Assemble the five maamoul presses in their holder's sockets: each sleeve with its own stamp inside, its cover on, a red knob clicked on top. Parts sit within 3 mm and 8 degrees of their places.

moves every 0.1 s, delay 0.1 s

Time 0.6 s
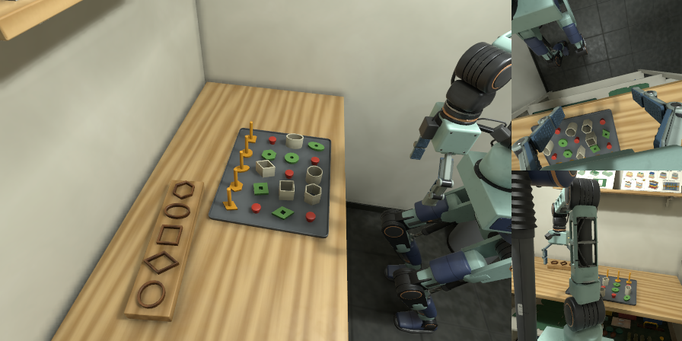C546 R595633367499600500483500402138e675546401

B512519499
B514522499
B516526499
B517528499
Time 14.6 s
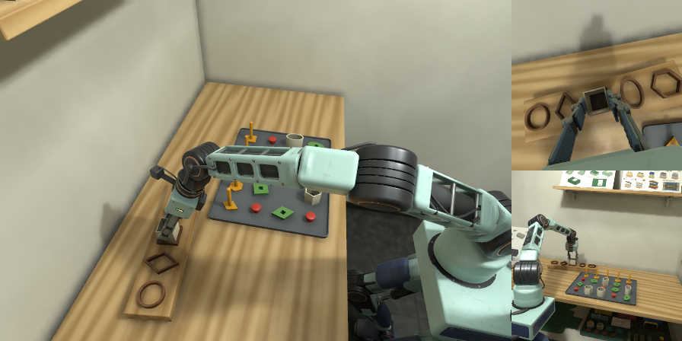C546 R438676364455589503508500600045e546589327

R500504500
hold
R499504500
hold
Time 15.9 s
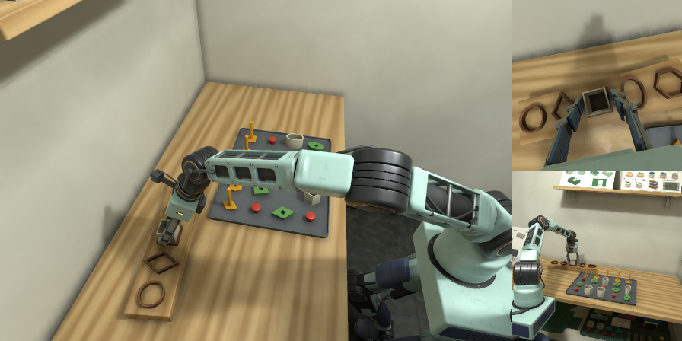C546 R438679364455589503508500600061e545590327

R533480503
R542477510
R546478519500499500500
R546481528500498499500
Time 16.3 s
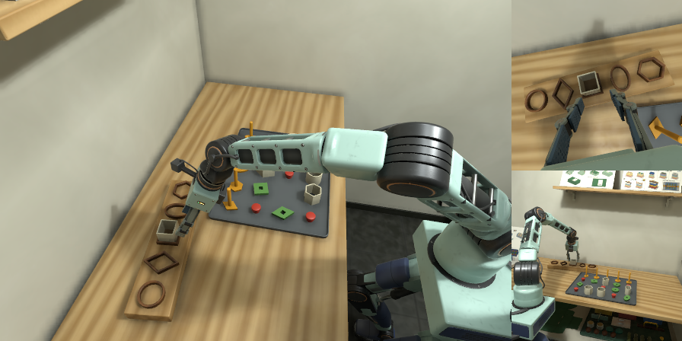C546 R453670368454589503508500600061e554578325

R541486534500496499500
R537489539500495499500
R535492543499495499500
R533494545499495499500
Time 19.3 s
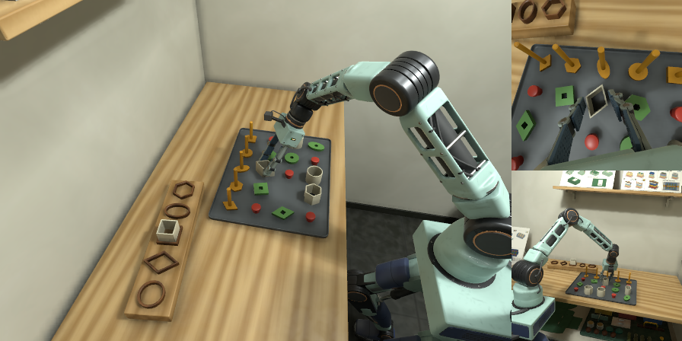C546 R508686435456589491480500598053e566575374

R500500500500500500460
R500500500500500500460
R500500500500500500460
R500500500500500500490
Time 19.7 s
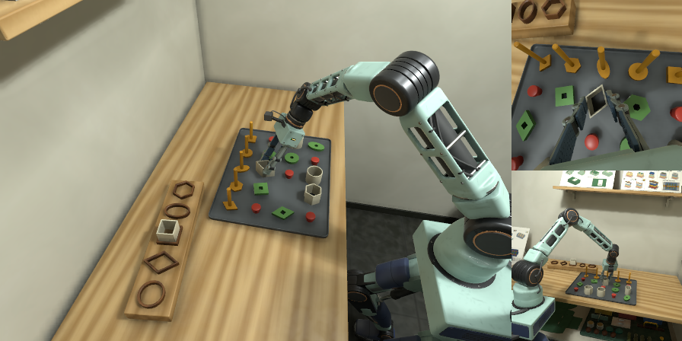C546 R508686436456589491480500598039e566575374

R500500500500500500490
R500500500500500500490
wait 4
R498492497
R494481492
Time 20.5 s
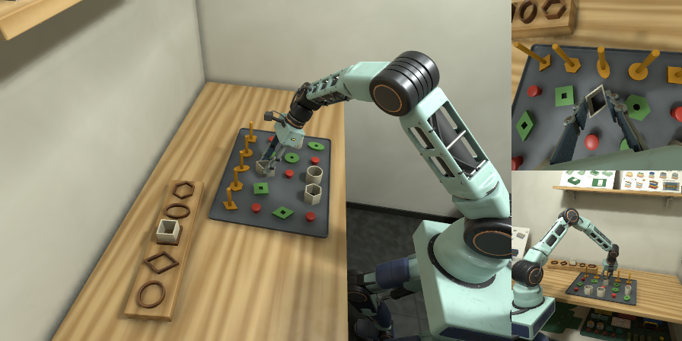C546 R508686436456589491480500598039e566575374

R489469485
R484460479
R481458475
R478460471
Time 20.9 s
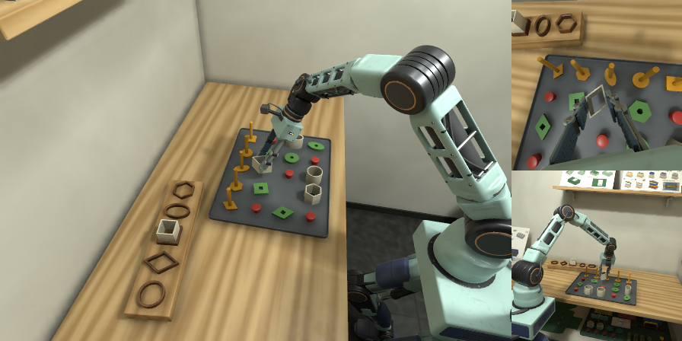C546 R504674429456589491480500598039e569569367

R475466468500499500500
R473470465500498500500
R471475462500497500500
R470480461499496500500
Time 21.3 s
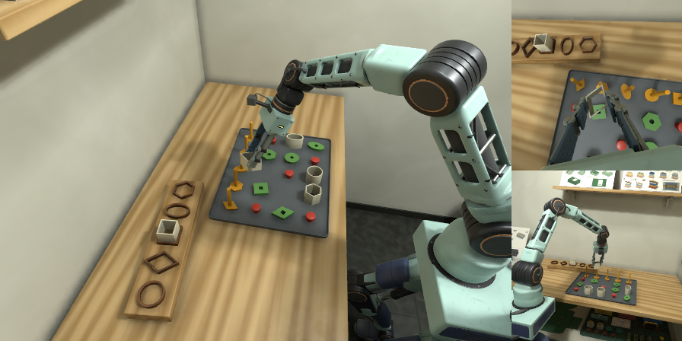C546 R494658415456589491479499598039e572563356

R469485459499495500500
R468489458500494500500
R468493457500494500500
R468497457500494501500
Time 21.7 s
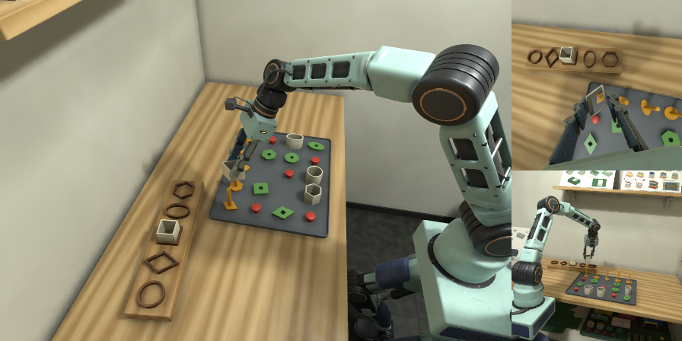C546 R481651397457589488472500596039e572562348

R467501456500494501500
R467504456500494501500
R468508458500494500500
R468513458499493500500
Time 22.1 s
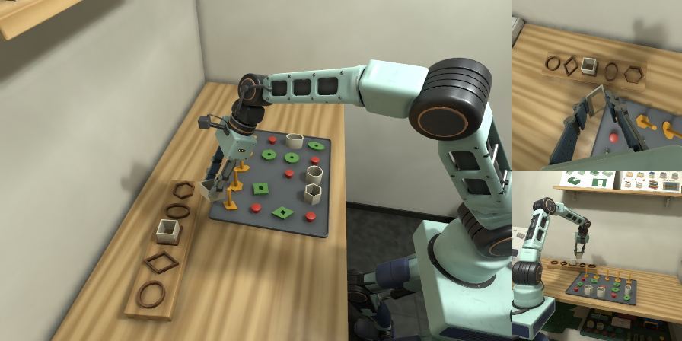C546 R468651377458589484464500593039e567564342

R470517460500494501500
R471521461500494501500
R472525463500495501500
R475528467500496501500
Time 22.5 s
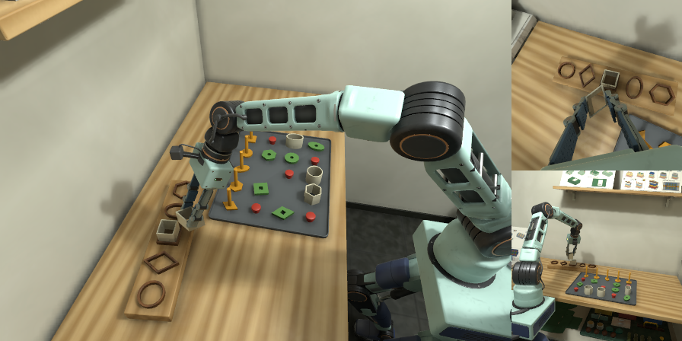C546 R455658359460589480455500589039e559571337

R481525475500497501500
R488518484
R493511491
R496506495
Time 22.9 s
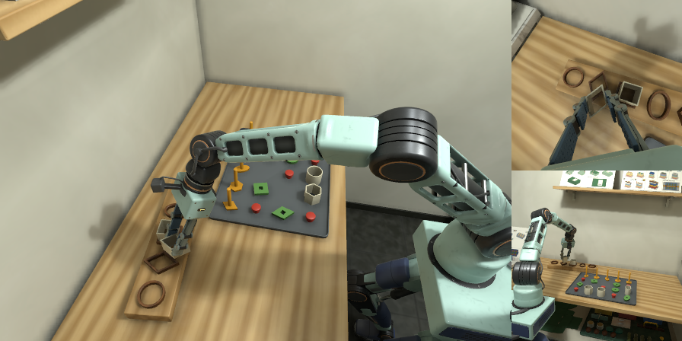C546 R447669347461589478451500587039e553578333

R499501499500499500500
hold
hold
hold
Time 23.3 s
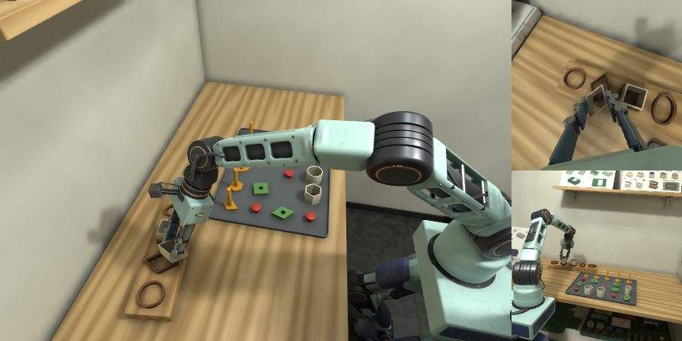C546 R446670346461589478450500587039e552580333

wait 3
R493501499
R485503498
R479505497
R479506496
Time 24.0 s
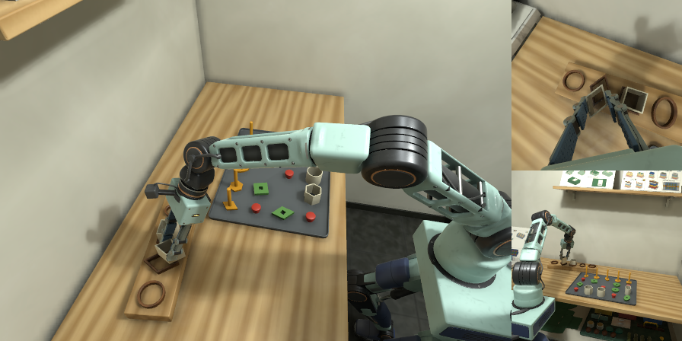C546 R443671346461589478450500587039e550582333

R485506497500501501500
R491507499
R496507500
R499508500
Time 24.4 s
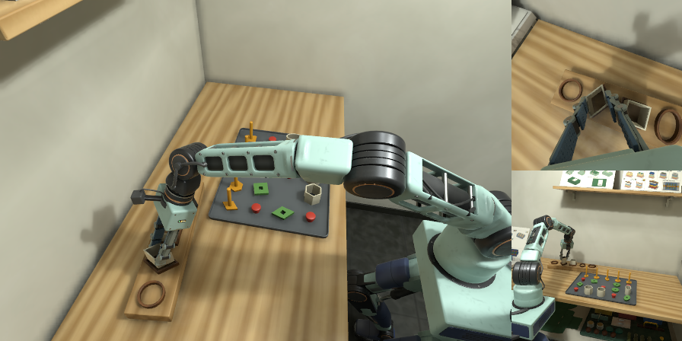C546 R437673344461589478451500587039e545589334

R501509500
R501508501
R500507501
R500505500
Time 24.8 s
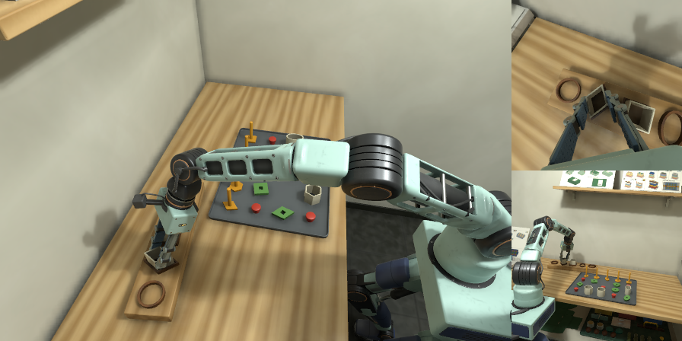C546 R437677344460589478451500587039e545590334

hold
hold
R500503501500500500516
hold
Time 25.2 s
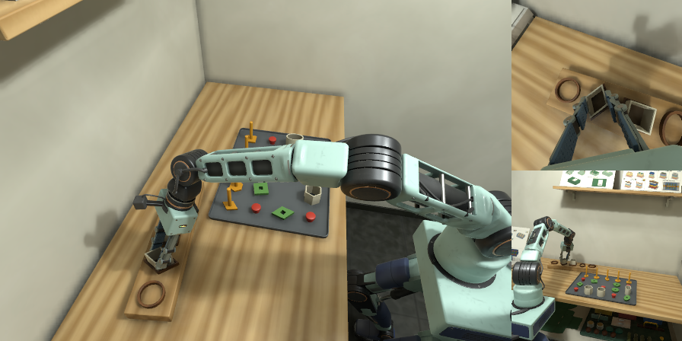C546 R437678344460589478451500587039e545591334

hold
hold
R500499499
hold
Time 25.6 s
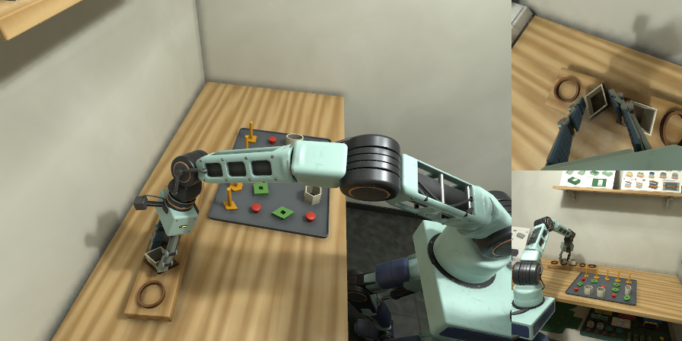C546 R437679344460589478451500587055e544591334

hold
hold
R505492503
R512484506500500500509
R525478513
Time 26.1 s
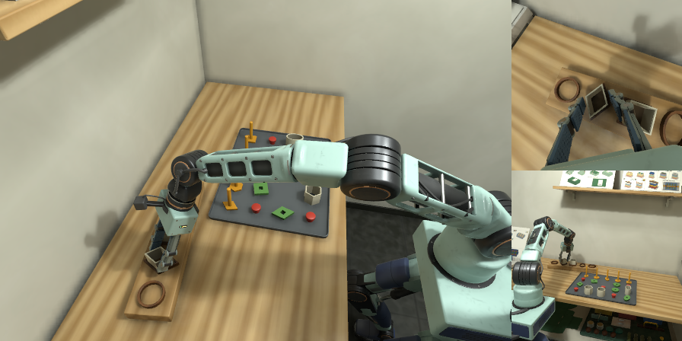C546 R437678345460589478451500587055e545590334

R537479519
R544484523500501499500
R548491524
R549497524500501499500
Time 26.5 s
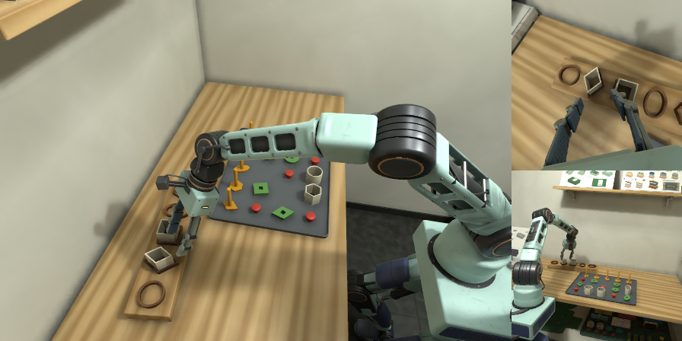C546 R451669353460589478452499587064e555576335

R548500525499502499500
R549502525499502499500
R550504526500502499500
R549505525500502499500
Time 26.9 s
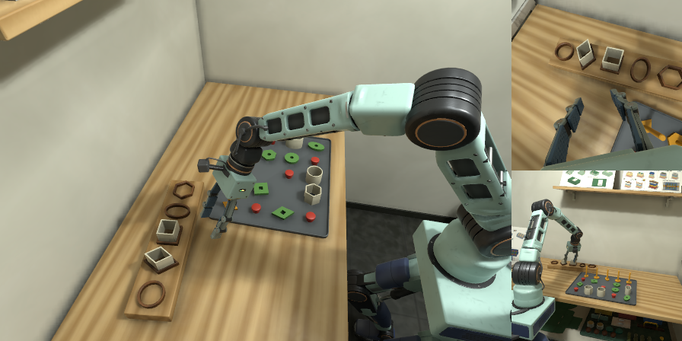C546 R472668364459589479454500589064e567565340

R547504524
R548505525500502499500
R549504525500502499500
R548504525500502499500
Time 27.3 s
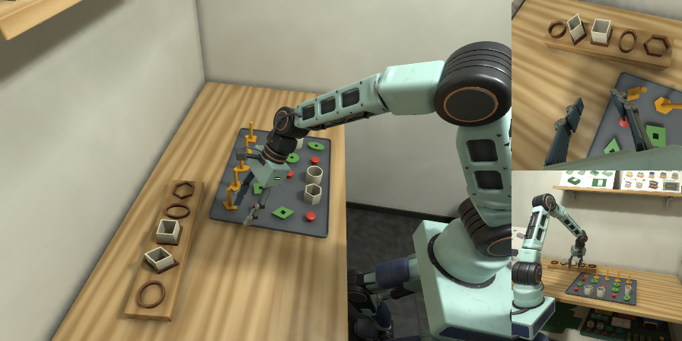C546 R492670376458589480456500590064e577558345

R547504525500502499500e516493507
R548505525
R549505525500501499500
R549505526500502499500
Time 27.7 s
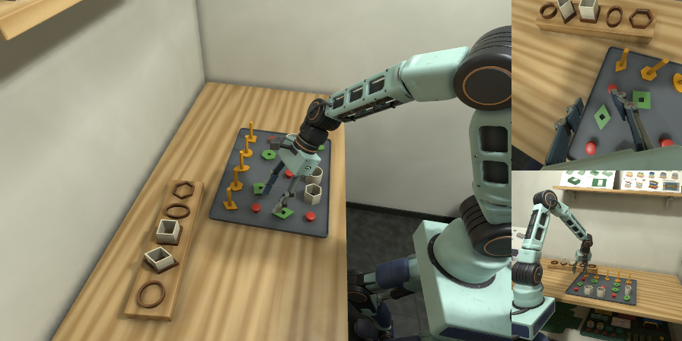C546 R513672388458589481459500591064e585554349

R547504524500502499500
R546504523
R544504523500501499500
R535504519
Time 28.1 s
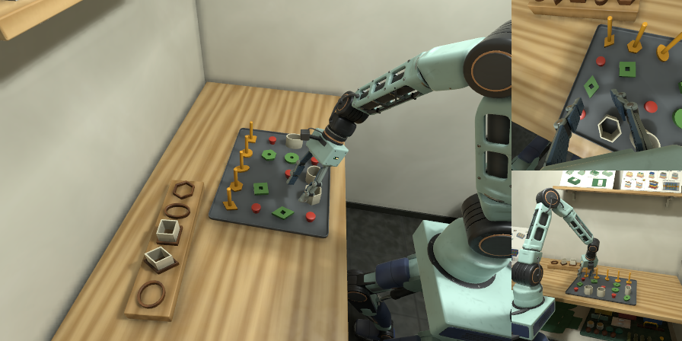C546 R533674400458589483461499592064e591552354

R525503513
R514502507
R507501504500501500500
R502500502
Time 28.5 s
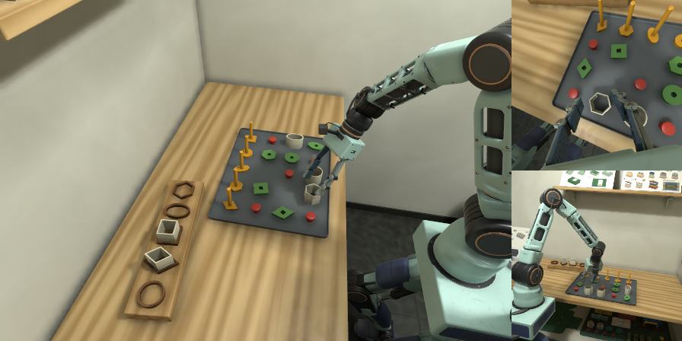C546 R545675406458589483462500592064e593552357

hold
hold
hold
hold
R500509500
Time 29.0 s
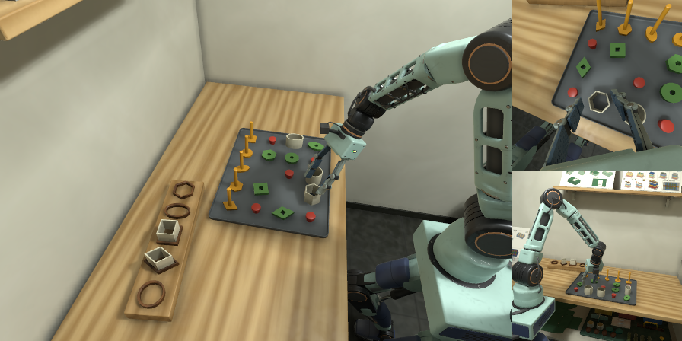C546 R545675407458589483463500593064e593552357

R501518500
R501523501
R501522501500501500500
R501516500
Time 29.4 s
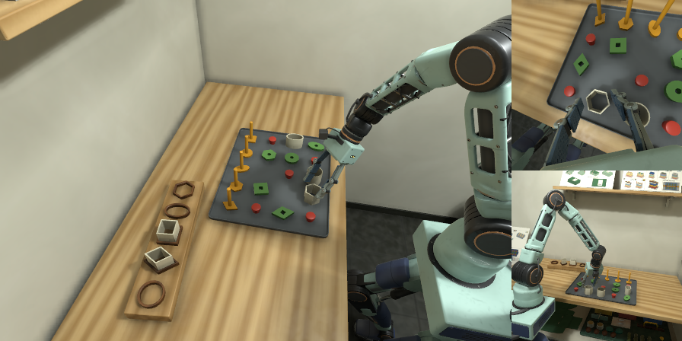C546 R545682407458589483463500593064e589555361

R501508500
hold
hold
R500500500500500500460
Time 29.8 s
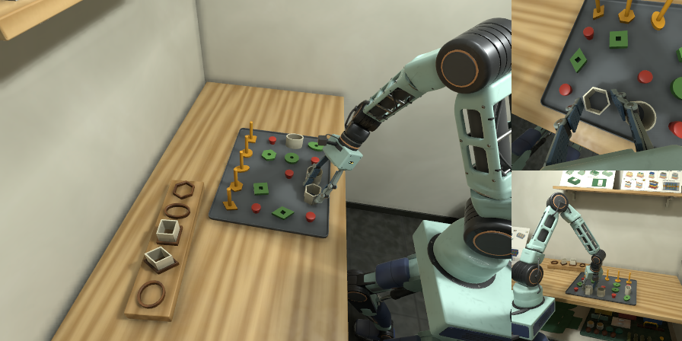C546 R546686407458589483463500593064e586557363

R500500500500500500460
R500500500500500500460
R500500500500500500460
R500500500500500500490
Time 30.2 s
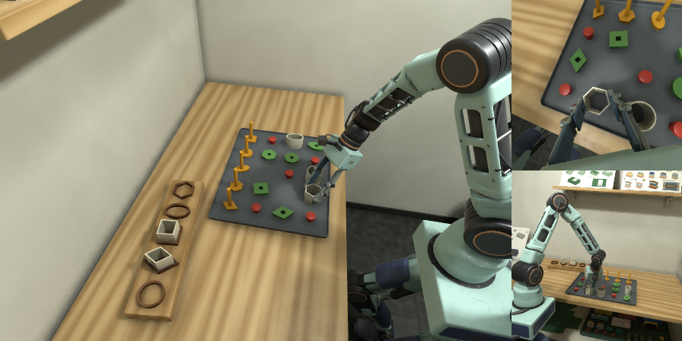C546 R546686407458589483463500593049e586557363

R500500500500500500490
R500500500500500500490
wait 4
R492493500
R483486500
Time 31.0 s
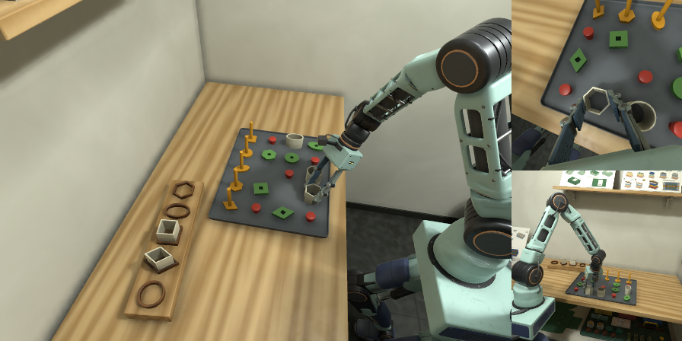C546 R545686407458589483464500593048e586557363

R470478500500502499500
R459474500500505500500
R452473500500508500500
R450473500500512500500
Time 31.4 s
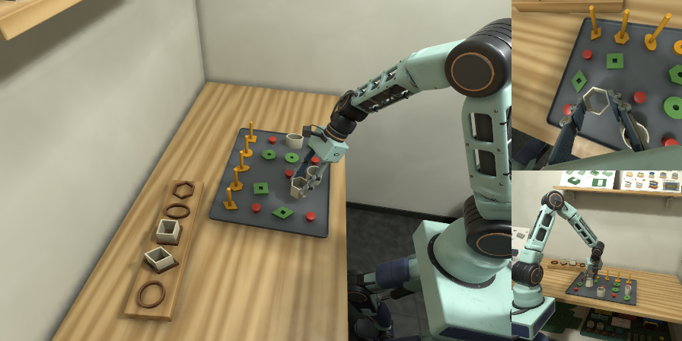C546 R531676406458589485468500595048e587555358

R450474500500514501500e492499481
R450475501501516501500
R449476501501517501500
R449477501500517500500
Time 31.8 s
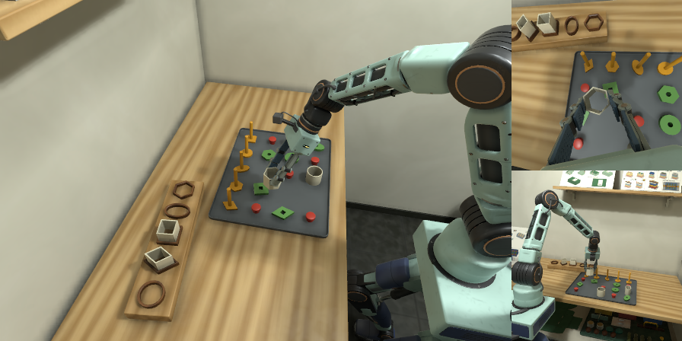C546 R509665405455589495489500599048e583555350

R450481501500518500500
R448485500501519501500
R450491500501519501500
R450495501501520501500
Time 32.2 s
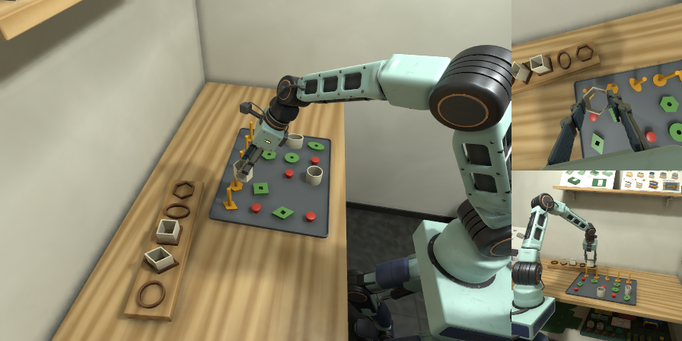C546 R487657404456589507516500599048e575559342

R449504501501519501500
R449511500500519501500
R452519501500517501500
R456524501501514501500
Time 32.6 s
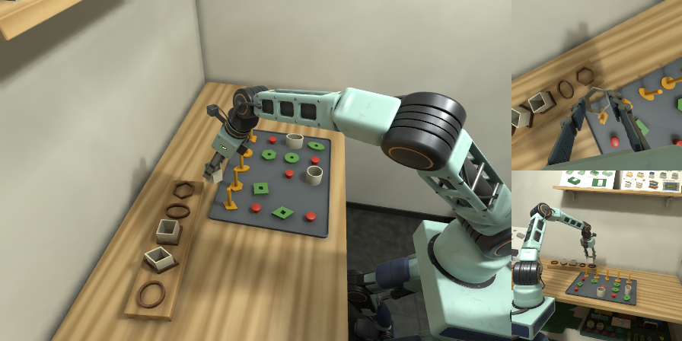C546 R465660403460590519543500590048e558572334

R465525501501511501500
R476521501500507501500
R488512502500504501500
R495506502
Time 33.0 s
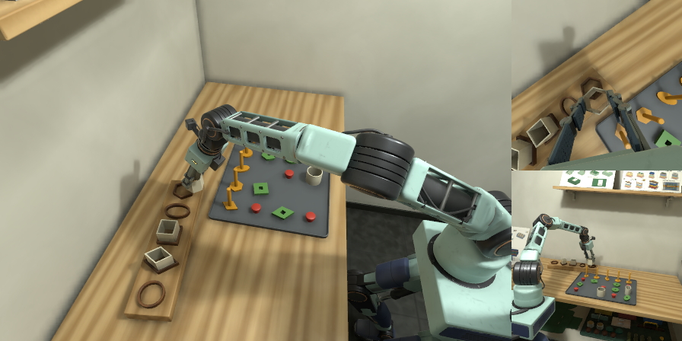C546 R451669403463590525555500583048e546588333

hold
R500501500
hold
hold
hold
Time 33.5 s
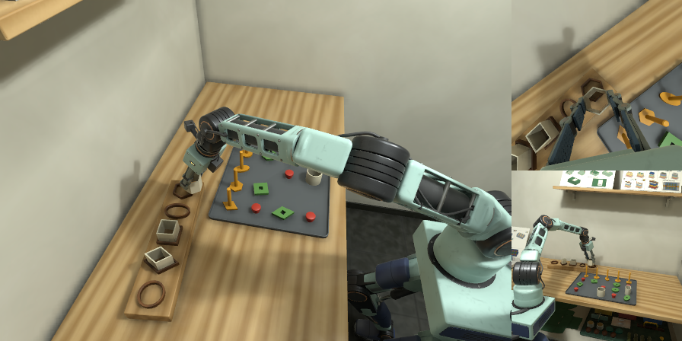C546 R450670403463589525556500583048e545590333

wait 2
R494502503
R486504505
R481507507
R481508508
